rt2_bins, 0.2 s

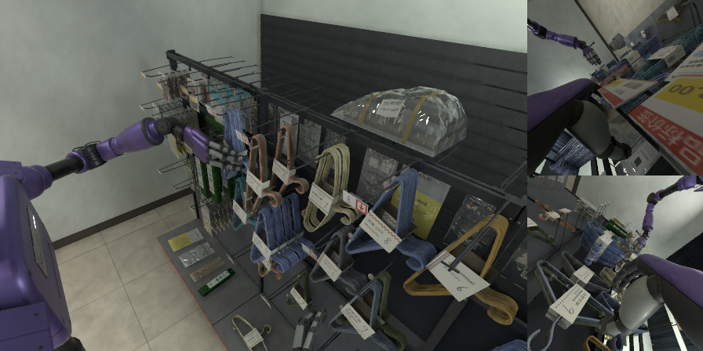R 756 -616 1307, 99 10 3, -10 98 15, 115, tips 26 11 218, 37 152 220, 7 152 219, -21 154 213, -48 157 191. L 929 211 1554, 93 -33 -13, 36 89 29, 97, tips 23 -10 218, 38 -196 213, 9 -71 112, -23 -184 213, -49 -181 180. Camera 294 -831 2247, 50 65 -57, 79 -61 0

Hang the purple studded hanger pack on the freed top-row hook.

0 128 128 128 128 128 128 81 128 128 128 128 128 128 128 128 128 128 128 128 128 128 128 120 128 128 128 128 128 107 128 128 128 128 128 128 128 128 128 128 128 128 128 128 128
